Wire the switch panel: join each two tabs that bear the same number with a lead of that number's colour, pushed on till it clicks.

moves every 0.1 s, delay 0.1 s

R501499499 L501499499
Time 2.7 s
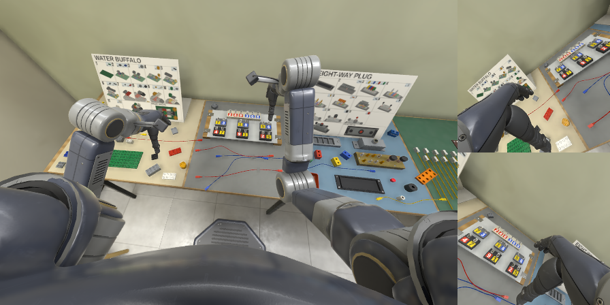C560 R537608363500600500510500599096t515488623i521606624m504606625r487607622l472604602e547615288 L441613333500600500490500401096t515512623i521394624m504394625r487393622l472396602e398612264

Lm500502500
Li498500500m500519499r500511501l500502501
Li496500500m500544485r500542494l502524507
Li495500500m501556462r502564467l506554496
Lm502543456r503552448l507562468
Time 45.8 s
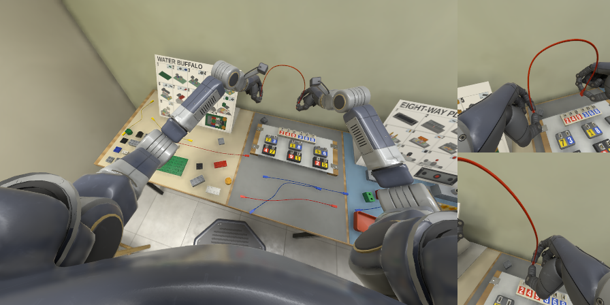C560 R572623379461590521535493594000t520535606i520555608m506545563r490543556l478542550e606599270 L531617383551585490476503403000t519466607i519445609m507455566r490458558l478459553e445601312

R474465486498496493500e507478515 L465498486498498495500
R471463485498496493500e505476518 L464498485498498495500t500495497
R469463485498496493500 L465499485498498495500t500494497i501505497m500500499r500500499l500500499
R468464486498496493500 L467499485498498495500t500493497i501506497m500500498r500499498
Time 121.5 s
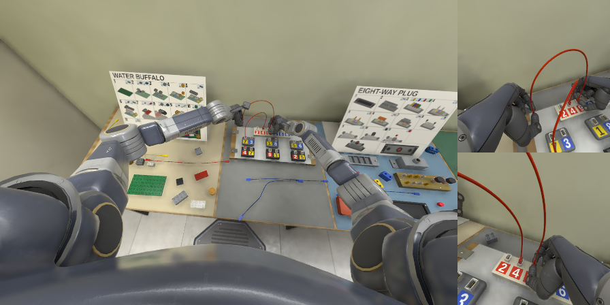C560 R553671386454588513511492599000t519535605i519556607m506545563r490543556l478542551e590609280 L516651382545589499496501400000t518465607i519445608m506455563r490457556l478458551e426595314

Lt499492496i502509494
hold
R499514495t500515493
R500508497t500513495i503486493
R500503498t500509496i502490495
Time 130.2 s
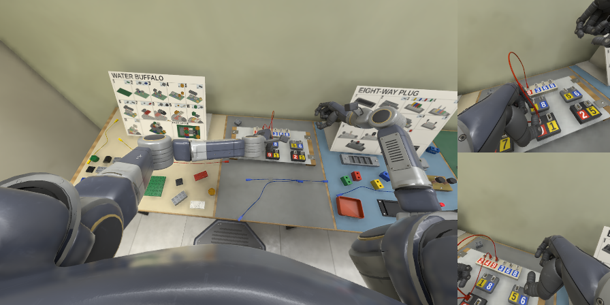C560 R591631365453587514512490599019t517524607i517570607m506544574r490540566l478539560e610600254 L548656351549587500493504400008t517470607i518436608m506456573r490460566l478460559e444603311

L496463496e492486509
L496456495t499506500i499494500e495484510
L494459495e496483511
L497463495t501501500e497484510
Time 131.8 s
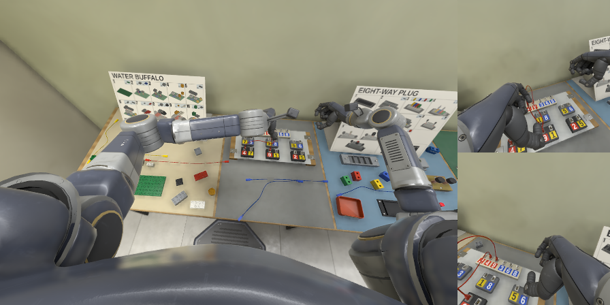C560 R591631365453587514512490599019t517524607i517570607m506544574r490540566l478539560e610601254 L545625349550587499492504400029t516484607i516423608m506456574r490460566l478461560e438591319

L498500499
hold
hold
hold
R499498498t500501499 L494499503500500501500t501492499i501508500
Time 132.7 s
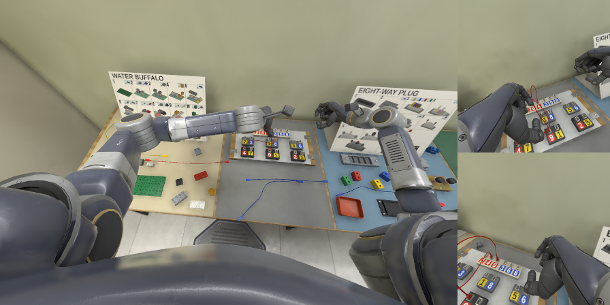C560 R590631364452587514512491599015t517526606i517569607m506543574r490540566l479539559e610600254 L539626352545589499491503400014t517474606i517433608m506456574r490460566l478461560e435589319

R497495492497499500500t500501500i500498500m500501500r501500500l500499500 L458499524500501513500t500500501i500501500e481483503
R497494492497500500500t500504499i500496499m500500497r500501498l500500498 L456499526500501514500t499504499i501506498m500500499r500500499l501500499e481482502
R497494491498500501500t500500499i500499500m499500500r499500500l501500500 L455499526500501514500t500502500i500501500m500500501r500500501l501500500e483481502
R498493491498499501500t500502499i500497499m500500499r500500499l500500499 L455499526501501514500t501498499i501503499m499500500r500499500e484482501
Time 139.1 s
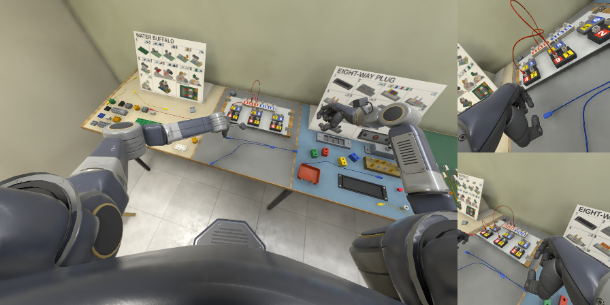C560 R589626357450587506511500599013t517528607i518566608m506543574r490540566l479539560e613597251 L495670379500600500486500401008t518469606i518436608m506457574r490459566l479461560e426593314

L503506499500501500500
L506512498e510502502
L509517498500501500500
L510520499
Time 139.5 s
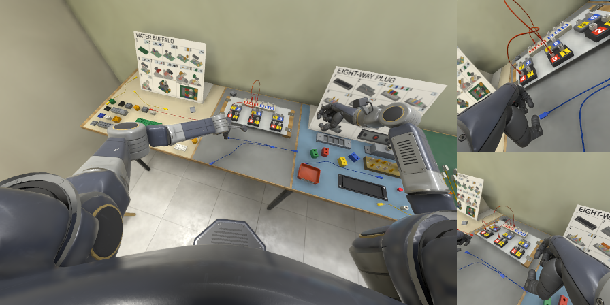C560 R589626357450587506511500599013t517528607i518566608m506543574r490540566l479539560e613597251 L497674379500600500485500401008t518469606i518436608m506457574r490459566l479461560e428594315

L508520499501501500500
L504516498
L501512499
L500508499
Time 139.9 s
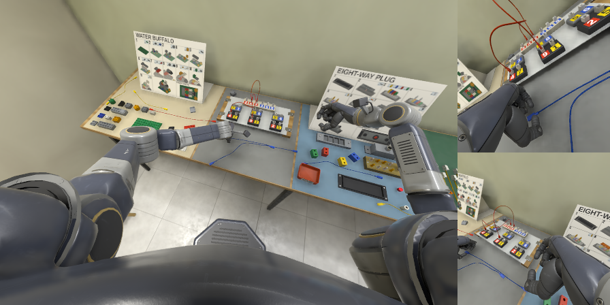C560 R589626357450587506511500599013t517528607i518566608m506543574r490540566l479539560e613597251 L500682379499600500484500401008t518469606i518436608m506457574r490459566l479461560e435598313

L500505499
hold
L499500499
Lt500496500i501504501
Lt500495500
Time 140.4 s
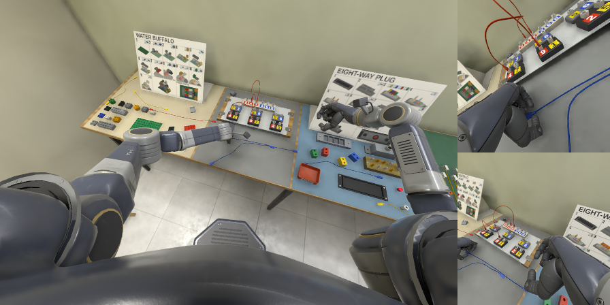C560 R589626357450587506511500599013t517528607i518566608m506543574r490540566l479539560e613597251 L500684379500600500484500401008t518469606i518436607m506457574r490459566l479461560e436599313

Li501505500
Li500505500
Li500505500
Lt500499500i500505500
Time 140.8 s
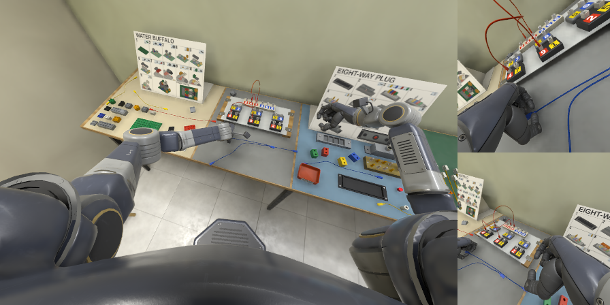C560 R589626357450586506511500599013t517528607i518566608m506543574r490540566l479539560e613597251 L500684379500600501484500401001t518465606i519441608m506457574r490459566l479461560e436599313

Lt500498500i501505500
Lt500497500i501505500
Lt500497500i500504500
Lt500501499i499500500
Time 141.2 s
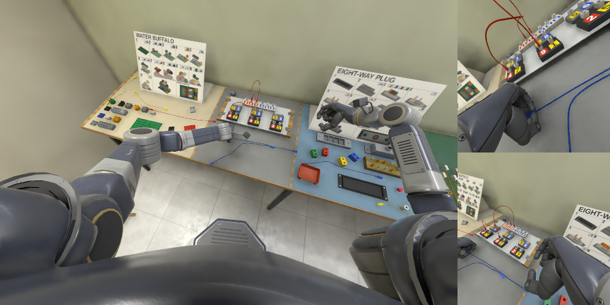C560 R589626357450586506511500599013t517528607i518566608m506543574r490540566l479539560e613597251 L500684379500600501484501401000t518463607i519447608m506457574r490459566l479461560e436599313

Lt500498498i500502498m500500499r500500498l500500499
Lt501496497i501504497m500500497r500500497l501500497
hold
Li501505498m500500497r500500497
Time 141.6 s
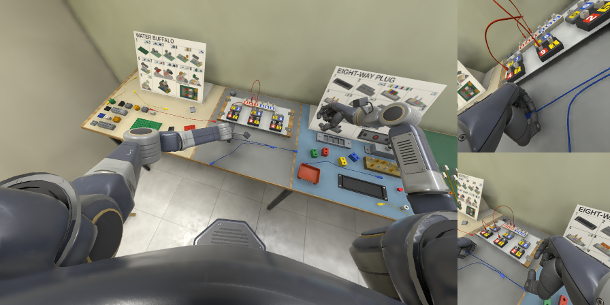C560 R589626357450586506511500599013t517528607i518566608m506543574r490540566l479539560e613597251 L500684379500600500484500401000t518463606i519447607m506457573r490459565l479461558e436599313

Lm500500497r500500497l501500498
Lm500500497l501500498
Lt500496498m500500497r500500497l500500498
Li501505497m500500497r500500497l500500498
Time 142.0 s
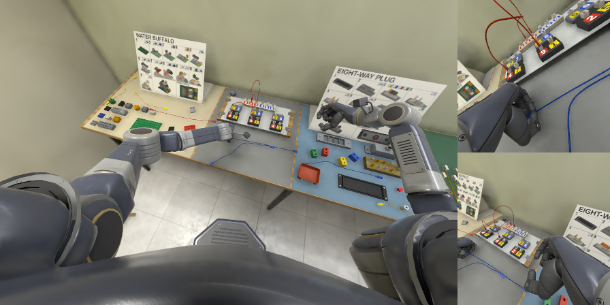C560 R589626357450587506511500599013t517528607i518566608m506543574r490540566l479539560e613597251 L500684379500600500484500401000t518463606i519447607m506457569r490460561l480461555e436599313

L499499499
L499498499m500500497r500499497l500499498
L499496499
L499493499
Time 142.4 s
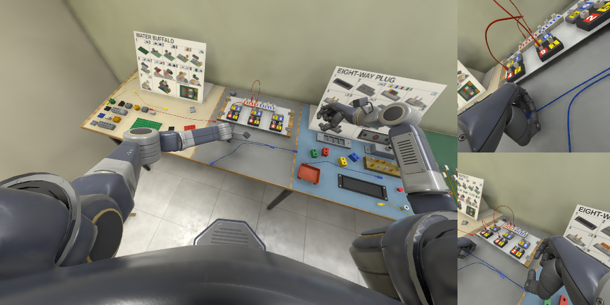C560 R589626357450586506511500599013t517528607i518566608m506543574r490540566l479539560e613597251 L500684379500600500484500401000t518463606i520447607m506457566r491460558l479460553e436598313

L501489499500500499500m500499498r499499499l500499499
R499500499 L502486498e497492504
R499501499 L504482496500500499500
R499502499 L507478495m500499499r500499499l500499499
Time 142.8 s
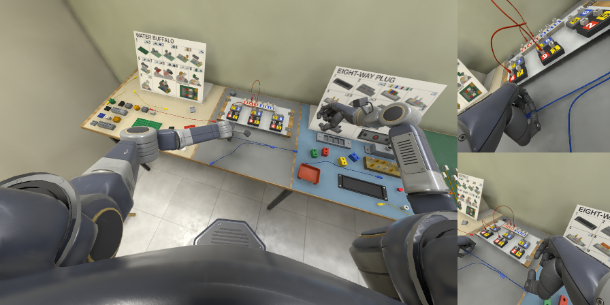C560 R589626357450587506511500599013t517528607i518566608m506543574r490540566l479539560e613598251 L501679378500600500484500401000t518463606i520447607m506456563r490458557l478459552e433596314

R498502498 L509473494499500498500
R498503498 L510469493499499498500
R499503499 L512465492500499498500e497487507
R499504499 L515462491500499497500e499485508
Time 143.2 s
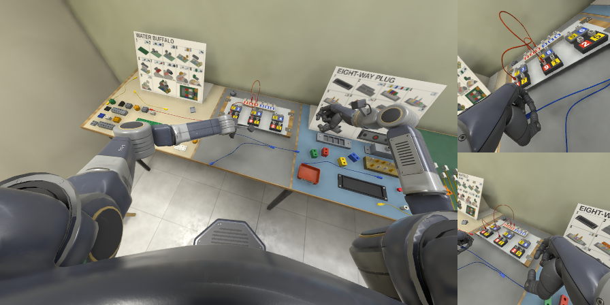C560 R588628357450586506511500599013t517528607i518566608m506543574r490540566l479539560e612599251 L506667376503600500485500401000t518463606i520447607m506455562r490457556l478458551e431592316

R499505499 L517458490499499497500e501485508
R499506499 L519456489499499497500e504485508
R499507499 L520455488500499497500e505483509
R498508498 L519453489500499497500
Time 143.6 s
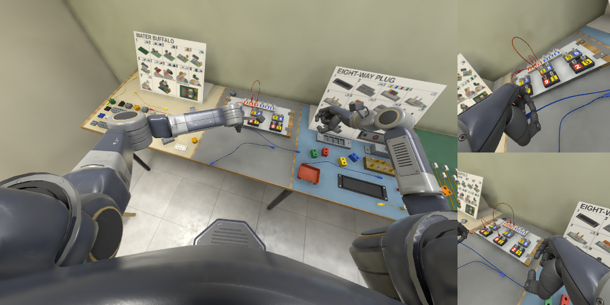C560 R589630357450586506511500599013t517528607i518566608m506543574r490540566l479539560e612599250 L513651372507600499486500401000t518463606i520447607m506455562r490457556l478458551e432587319

R498509498 L517452490499499497500
R498511499 L515452490499500497500e508481508
R499513499 L513451491499500497500e508479508
R499514499 L512451492500499498500e509477508
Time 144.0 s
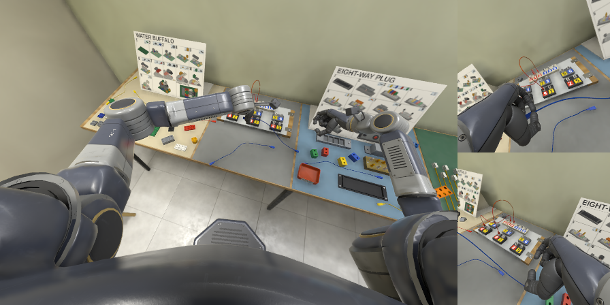C560 R588635357450586506511500599013t517528607i518566608m506543574r490540566l479539560e610602250 L522627367512599499487500401000t518463606i520447607m506455562r490457556l478458551e435577323

R499515499 L511451493500499498500e510477507
R498515499 L510452494499499498500e510477506
R498515499 L508456494499500498500
R499515499 L505461495
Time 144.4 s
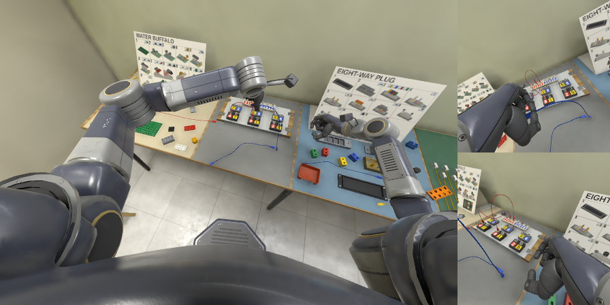C560 R588642356450586506511500599013t517528607i518566608m506543574r490540566l479539560e608605250 L527606364515599498489500401000t518463606i520447607m506455562r490457556l478458551e439567326

R499513499 L503466496500500499500
R499512499 L503471497500499499500
R499509499 L502476498e504487501
R499507499 L502480498500500499500e503486501
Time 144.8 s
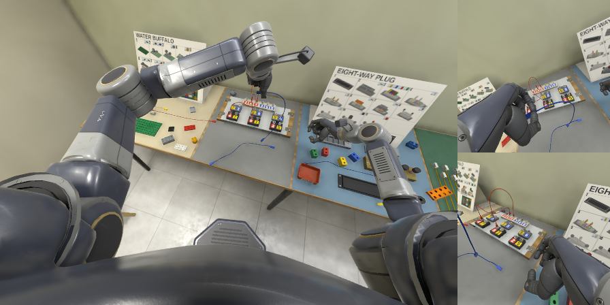C560 R588647357450586506511500599013t517528607i518566608m506543574r490540566l479539560e606607250 L529593363516599498489500401000t518463606i520447607m506455562r490457556l478458551e441562327

R498505499 L501485498e504490501
R498503499e502500502 L500490498
R500500499e502496502 L499494499
Re500497502
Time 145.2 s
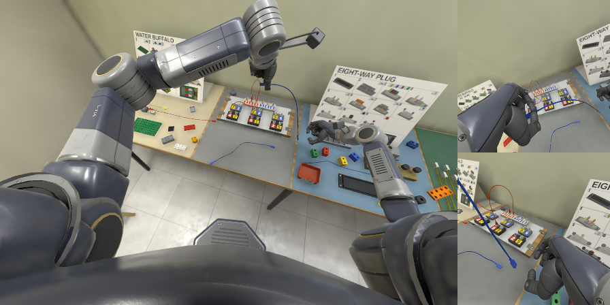C560 R588650356450586506511500599013t517528607i518566608m506543574r490540566l479539560e606607250 L530586363517599498489500401000t518463606i520447607m506455562r490457556l478458551e443557327

hold
Lt500496499i501506496
hold
hold
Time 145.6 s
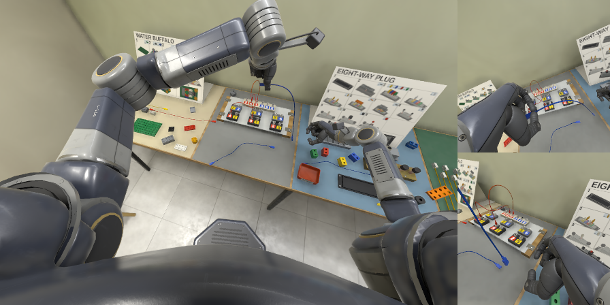C560 R588651356450586506511500599013t517528607i518566608m506543574r490540566l479539560e606607250 L530586363517599498489500401000t518463606i520447607m506455562r490457556l478458551e442557327

hold
L498500498
hold
hold
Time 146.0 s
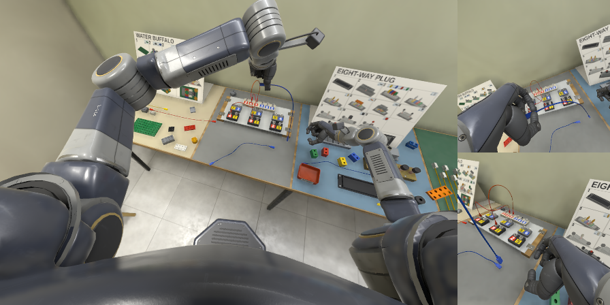C560 R588651356450586506511500599013t517528607i518566608m506543574r490540566l479539560e606607250 L530586363517599498489500401000t518463606i520447607m506455562r490457556l478458551e442557327

L499499499
hold
hold
hold
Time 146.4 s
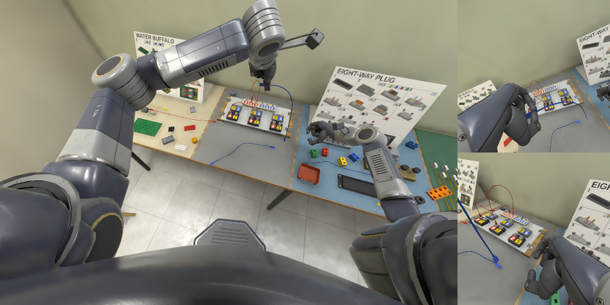C560 R588651356450586506511500599013t517528607i518566608m506543574r490540566l479539560e606607250 L530587363517599498489500401000t518463606i520447607m506455562r490457556l478458551e442557327

hold
hold
hold
hold
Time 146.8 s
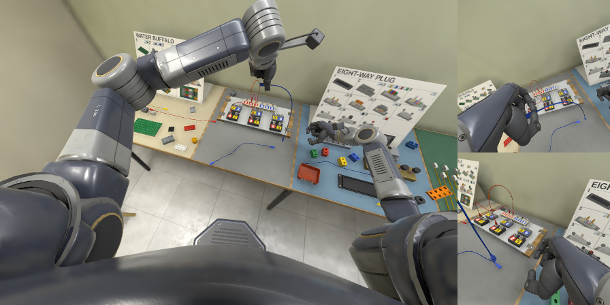C560 R588651356450586506511500599013t517528607i518566608m506543574r490540566l479539560e606607250 L530586363517599498489500401000t518463606i520447607m506455562r490457556l478458551e442557327

hold
hold
hold
hold
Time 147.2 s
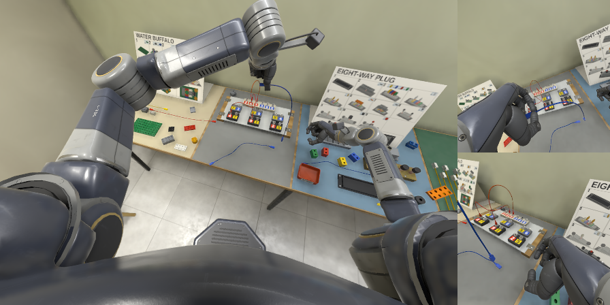C560 R588651356450586506511500599013t517528607i518566608m506543574r490540566l479539560e606607250 L530586363517599498489500401000t518463606i520447607m506455562r490457556l478458551e442557327

hold
hold
hold
hold
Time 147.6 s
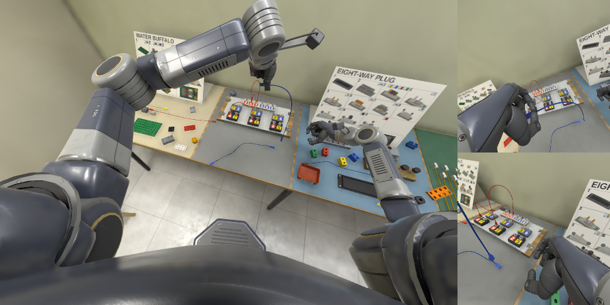C560 R588651356450586506511500599013t517528607i518566608m506543574r490540566l479539560e606607250 L530586363517599498489500401000t518463606i520447607m506455562r490457556l478458551e442557327

hold
R491501500500499499500
R482504500500497499500
R470507501501495498500
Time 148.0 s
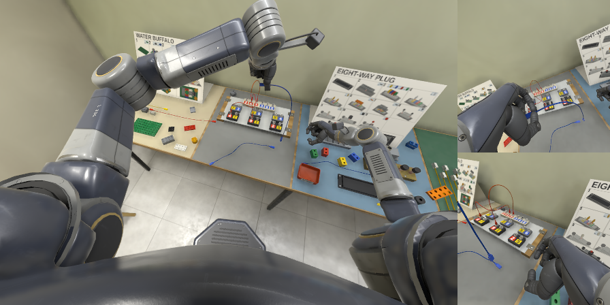C560 R587651357451587505510500599013t517528607i518566608m506543574r490540566l479539560e605607250 L530586363517599498489500401000t518463606i520447607m506455562r490457556l478458551e442557327

R461509502501494497500
R457509502501495498500
R459507501501496499500e494505508
R466504500e496503506
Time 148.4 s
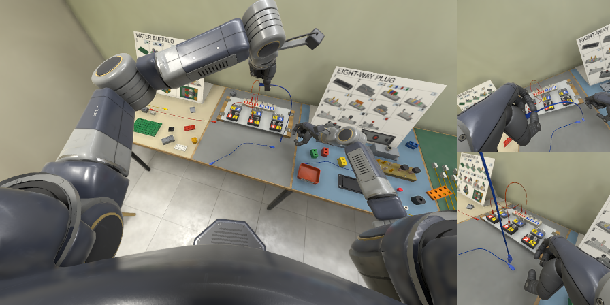C560 R570655358453588502502498600013t517528607i518566608m506543574r490540566l479539560e602611253 L530586363517599498489500401000t518463606i520447607m506455562r490457556l478458551e442557327

R475500499
R483499499
R489500499
hold
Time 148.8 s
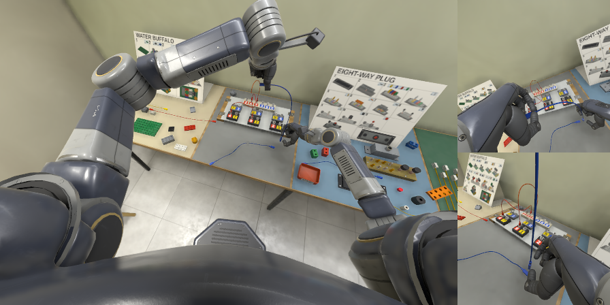C560 R560656358453588502501498600013t517528607i518566608m506543574r490540566l479539560e600612254 L530586363517599498489500401000t518463606i520447607m506455562r490457556l478458551e443557327

hold
hold
hold
R499499499500500499500
R500499498
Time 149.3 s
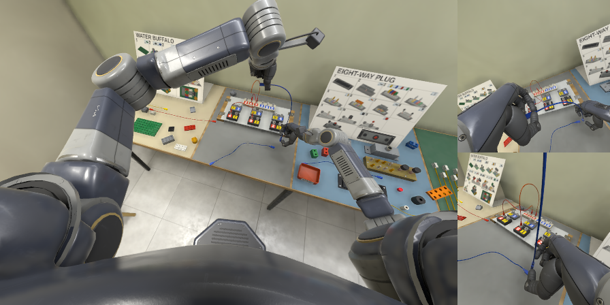C560 R560656358453588502501498600013t517528607i518566608m506543574r490540566l479539560e600612254 L530586363517599498489500401000t518463606i520447607m506455562r490457556l478458551e443557327

hold
hold
hold
R498499500
R497500500501501501500
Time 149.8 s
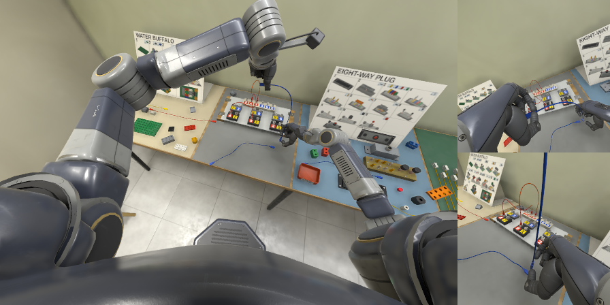C560 R560656358454589502501498600013t517528607i518566608m506543574r490540566l479539560e600612254 L530586363517599498489500401000t518463606i520447607m506455562r490457556l478458551e442557327

R497500500
R496499499501501501500
hold
hold
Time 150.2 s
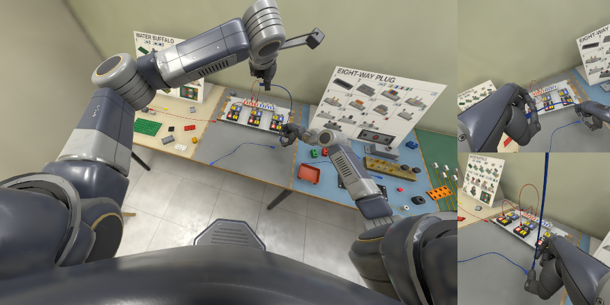C560 R559656358452588504502497600013t517528607i518566608m506543574r490540566l479539560e599613253 L530586363517599498489500401000t518463606i520447607m506455562r490457556l478458551e443557327

hold
Rt500505500i500495500
hold
Ri500495500
Ri501494500
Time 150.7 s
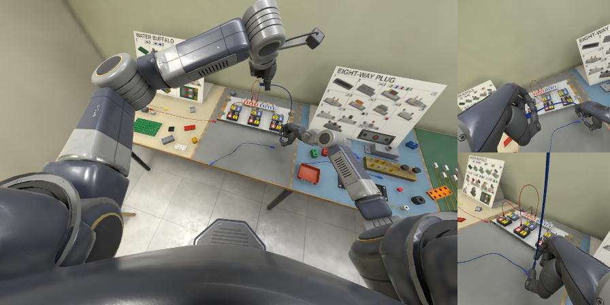C560 R559656358452588504502497600008t517531607i518563608m506543574r490540566l479539560e599613253 L530586363517599498489500401000t518463606i520447607m506455562r490457556l478458551e443557327

hold
Rt501501500i501494500
Rt500503500i500494500
Rt500503500i500494500
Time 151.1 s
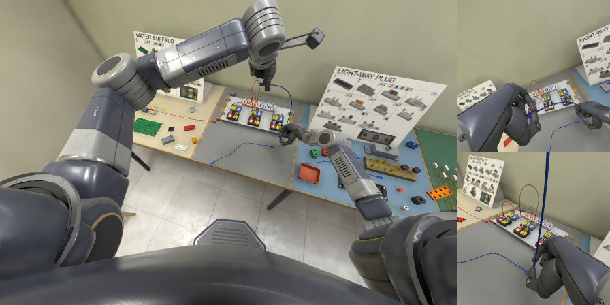C560 R559656358452588504502497600003t517533607i519557608m506543574r490540566l479539560e599613253 L530586363517599498489500401000t518463606i520447607m506455562r490457556l478458551e443557327

Rt500500499i500499499
Rt501502498i501497497m500500499r500500498l500500499
Rt501504497i501496496m500500497r500500497l501500497
hold
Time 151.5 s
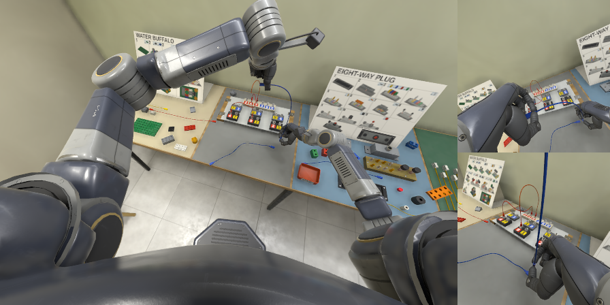C560 R559656358452588504502497600001t518534606i519555608m506543573r490540565l478539559e599613253 L530586363517599498489500401000t518463606i520447607m506455562r490457556l478458551e443557327

Rt500505498i501495497m500500497r500500497l501501497
Rm500500497r500500497l501500497
Ri501494497m500500497
Rt500504498m500500497r500500497l500500498
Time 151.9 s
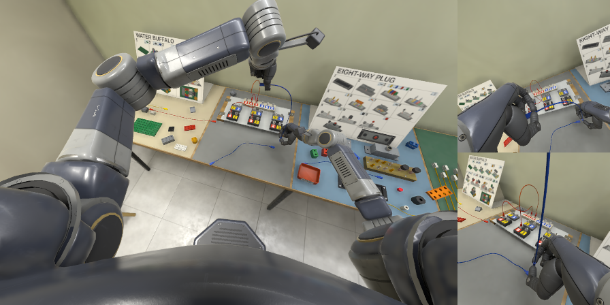C560 R559656358452588504502497600000t518534606i519555608m506544570r490540562l479540556e599613253 L530586363517599498489500401000t518463606i520447607m506455562r490457556l478458551e443557327

hold
R500498499t500506497i501493496m500500497r500501497l500500498 L498501499500500499500t501495499i501508495
R501494499500500499500i502492496m500500497l500501498 L497504499500500497500
R502488499500500498500m500500497r500501498 L496508499500500495500
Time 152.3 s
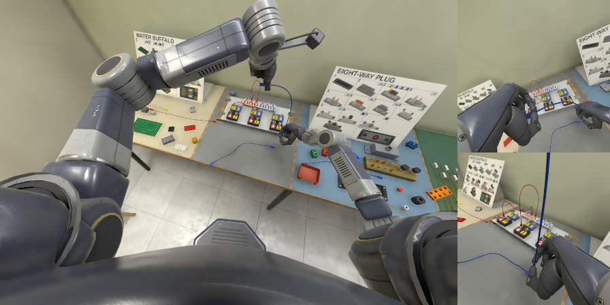C560 R559656358452588504502497600000t518534606i519555608m506544567r490540559l479540554e599613253 L530587363518598498489500401000t518463606i520447608m506455562r490457556l478458551e442558327

R503483499500500498500t501507497m500501498r500501498l500501499 L495513499499500493500t500495498
R504477499500499497500 L493519500499500490500
R506471500499499496500e514484508 L491524500499500487500
R507465500499499495500m500501499r499502499l500501499e517480510 L490529500499500485500
